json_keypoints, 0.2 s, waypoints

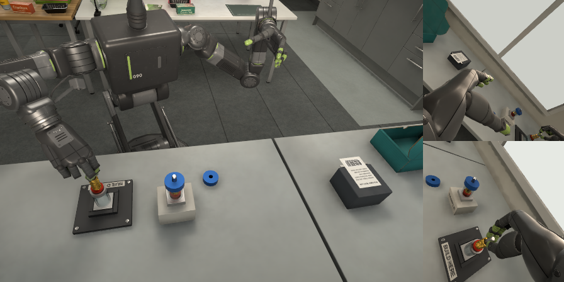R 526 -296 167, 4 2 -100, 93 36 5, 3, tips 15 37 124, 24 56 126, 7 55 126, -10 42 58, -21 41 53. L 410 296 313, 36 -92 -17, -92 -38 8, 96, tips 15 12 123, 21 -106 124, 4 -106 125, -13 -107 122, -28 -104 102. Camera 961 -248 668, -57 39 -72, 50 86 7
{"right": {"points": [520.3, -298.5, 286.9, 514.8, -300.2, 166.5, 536.5, -291.9, 167.6], "thumb": [14.8, 37.0, 124.4], "index": [23.8, 56.3, 126.0], "middle": [6.6, 54.5, 125.5], "ring": [-9.6, 41.8, 57.9], "little": [-21.5, 40.9, 52.8]}, "left": {"points": [366.6, 405.8, 332.9, 356.7, 273.7, 317.7, 463.7, 317.8, 308.4], "thumb": [15.0, 11.9, 123.1], "index": [21.1, -105.6, 124.2], "middle": [4.0, -106.2, 125.3], "ring": [-12.6, -106.9, 121.5], "little": [-28.2, -104.4, 102.2]}}

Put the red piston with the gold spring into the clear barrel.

{"right": {"points": [519.5, -298.3, 277.7, 516.4, -299.5, 157.4, 535.1, -292.4, 158.5], "thumb": [16.1, 43.7, 122.1], "index": [22.6, 50.6, 123.7], "middle": [6.2, 52.3, 124.4], "ring": [-9.7, 41.6, 58.4], "little": [-20.7, 40.1, 53.4]}, "left": {"points": [366.6, 405.5, 332.9, 356.8, 273.5, 317.7, 463.7, 317.5, 308.5]}}
